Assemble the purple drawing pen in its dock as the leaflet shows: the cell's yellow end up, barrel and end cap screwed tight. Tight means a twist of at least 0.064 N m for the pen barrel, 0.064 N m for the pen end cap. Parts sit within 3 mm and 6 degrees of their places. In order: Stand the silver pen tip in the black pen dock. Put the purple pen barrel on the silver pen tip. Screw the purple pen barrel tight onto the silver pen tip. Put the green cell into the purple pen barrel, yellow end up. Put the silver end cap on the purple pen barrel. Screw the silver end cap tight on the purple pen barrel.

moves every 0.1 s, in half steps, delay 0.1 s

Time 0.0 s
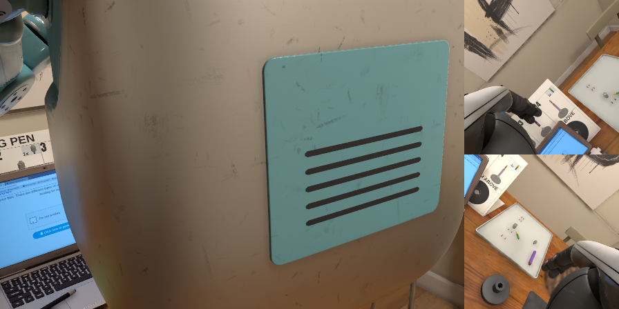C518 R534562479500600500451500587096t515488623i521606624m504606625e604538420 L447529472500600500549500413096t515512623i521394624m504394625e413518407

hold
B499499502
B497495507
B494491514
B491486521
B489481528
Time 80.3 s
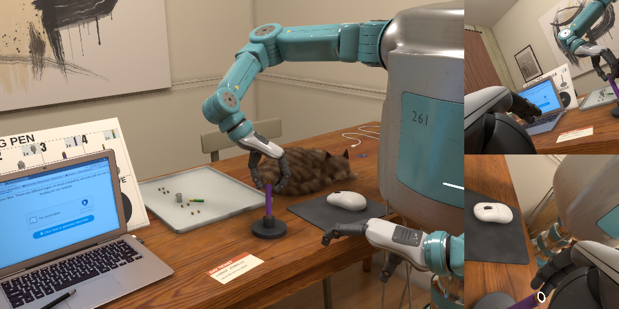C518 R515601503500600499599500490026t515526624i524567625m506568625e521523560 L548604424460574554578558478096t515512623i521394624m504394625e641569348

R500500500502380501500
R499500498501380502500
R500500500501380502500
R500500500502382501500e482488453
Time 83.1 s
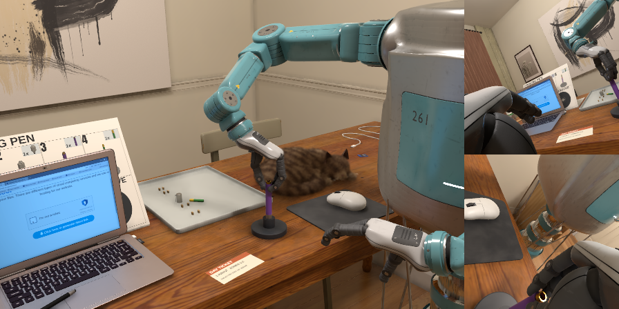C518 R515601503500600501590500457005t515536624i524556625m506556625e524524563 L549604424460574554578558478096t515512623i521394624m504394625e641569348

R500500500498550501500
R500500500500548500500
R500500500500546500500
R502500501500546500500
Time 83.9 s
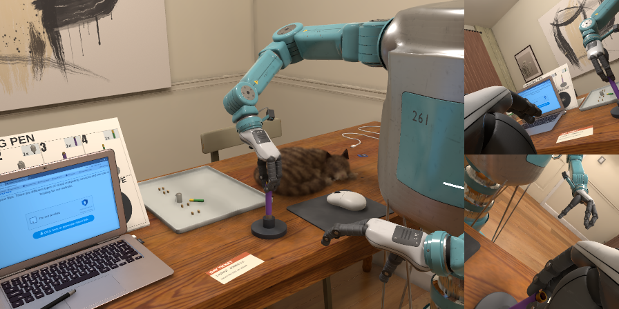C518 R515601503500600500538500408005t514536623i524556625m506556625e539524577 L548604424460574554578558478096t515512623i521394624m504394625e641569348

R501500502500544500500
R500500500499530498500
R500500500500514500500
hold
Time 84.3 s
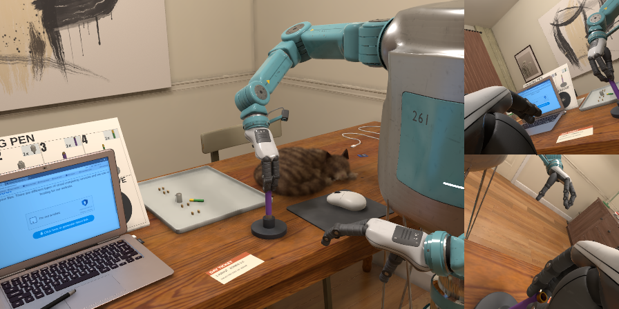C518 R516601503500600500513500401005t513536623i524554625m506557625e545524581 L549604424460574554578558478096t515512623i521394624m504394625e641569348

hold
R500502500500510500500
R500502500500522500500t506516495m500491496
R502500499500526500500
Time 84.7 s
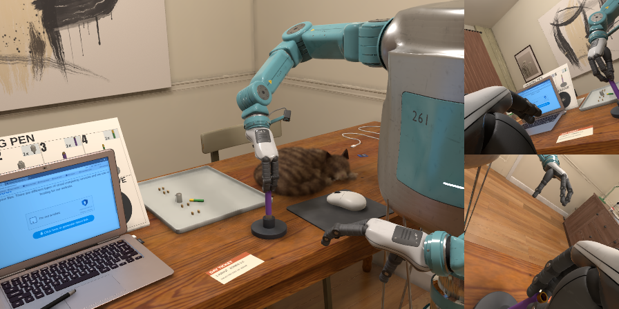C518 R515601503500600500507500400005t513536623i524554625m506557625e546524581 L548604424460574554578558478096t515512623i521394624m504394625e641569348

R500500500500524500500e519504508
R500502500500516500500
hold
hold
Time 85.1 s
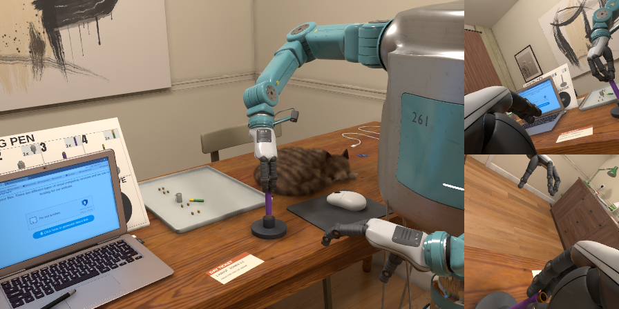C518 R516601503500600500493500400005t513536624i524554625m506557625e549525583 L549604424460574554578558478096t515512623i521394624m504394625e641569347

hold
R501502502500520500500
R501502502500536500500
R501502502500528500500t508516494
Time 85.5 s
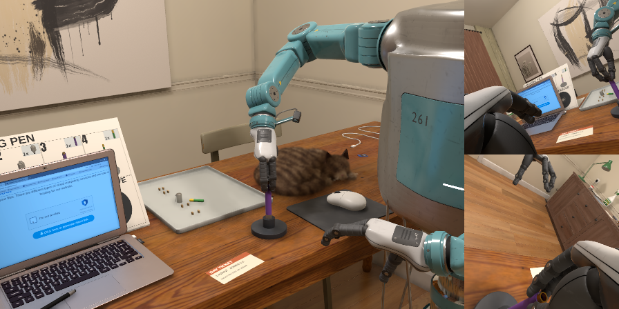C518 R516601503500600500484500401005t513536624i524554625m506557625e550524583 L548604424460574554578558478096t515512623i521394624m504394625e641569347

hold
hold
hold
R500502500500498500500t506512496i498495498m499492497
